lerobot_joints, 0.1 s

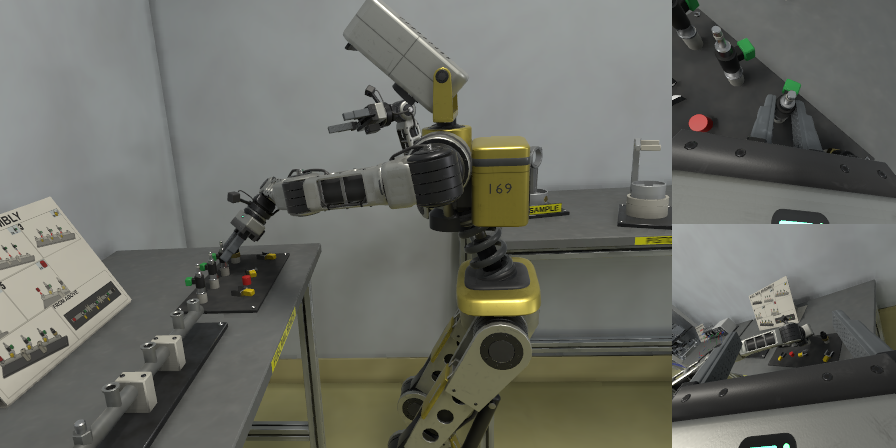R joints 13 41 51 134 -79 81 13, 351 -305 348, 77 63 -7, 58 -74 -34, 110. L joints 80 -16 -94 42 -141 90 101, 606 -16 54, 55 46 -69, 63 -77 0, 20. Torso joints 386. Base. Camera -28 1153 472, 26 -93 -27, -96 -25 -7
{"right_j1.pos": 12.9, "right_j2.pos": 41.3, "right_j3.pos": 50.5, "right_j4.pos": 133.8, "right_j5.pos": -79.1, "right_j6.pos": 81.5, "right_j7.pos": 12.7, "right_grip.pos": 100, "left_j1.pos": 80.1, "left_j2.pos": -15.9, "left_j3.pos": -94.4, "left_j4.pos": 42.2, "left_j5.pos": -140.6, "left_j6.pos": 90.3, "left_j7.pos": 101.3, "left_grip.pos": 18, "t1.pos": 385.7, "forward.pos": 0.0, "left.pos": 0.0, "turn_left.pos": 0.0}

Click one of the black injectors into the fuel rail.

{"right_j1.pos": 12.9, "right_j2.pos": 41.3, "right_j3.pos": 50.6, "right_j4.pos": 133.8, "right_j5.pos": -79.1, "right_j6.pos": 81.5, "right_j7.pos": 12.7, "right_grip.pos": 100, "left_j1.pos": 80.8, "left_j2.pos": -15.6, "left_j3.pos": -94.0, "left_j4.pos": 43.0, "left_j5.pos": -140.3, "left_j6.pos": 91.0, "left_j7.pos": 101.1, "left_grip.pos": 0, "t1.pos": 385.8, "forward.pos": 0.1, "left.pos": 0.0, "turn_left.pos": 0.0}
